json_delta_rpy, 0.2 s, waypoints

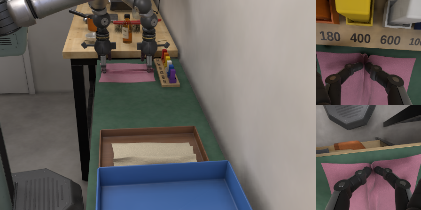R 425 84 19, 1 1 -100, 19 98 1, 5, tips 0 -3 145, 23 103 129, 0 20 148, -23 103 129. L 629 49 17, 2 1 -100, -17 -99 -1, 1, tips 0 2 143, 23 -99 132, 0 -17 145, -23 -100 132. Base. Camera 238 -1395 664, 26 83 -49, 96 -28 3

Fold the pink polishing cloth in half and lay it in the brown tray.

{"right": {"position": {"x": -0.4, "y": -0.1, "z": -3.2}, "rotation": {"roll": -0.1, "pitch": 0.1, "yaw": 0.0}, "grip": 0.00, "thumb": {"thumb_x": 0.0, "thumb_y": 5.0, "thumb_z": -2.0}, "index": {"index_x": 0.0, "index_y": -1.0, "index_z": 1.0}, "middle": {"middle_x": 0.0, "middle_y": -8.0, "middle_z": -3.0}, "ring": {"ring_x": 0.0, "ring_y": -1.0, "ring_z": 1.0}}, "left": {"position": {"x": -0.1, "y": 0.4, "z": -2.5}, "rotation": {"roll": -0.1, "pitch": 0.2, "yaw": 0.0}, "grip": 0.00, "thumb": {"thumb_x": 0.0, "thumb_y": -12.8, "thumb_z": -7.0}, "index": {"index_x": 0.0, "index_y": 6.0, "index_z": 5.0}, "middle": {"middle_x": 0.0, "middle_y": 19.1, "middle_z": -7.7}, "ring": {"ring_x": 0.0, "ring_y": 6.0, "ring_z": 5.0}}}
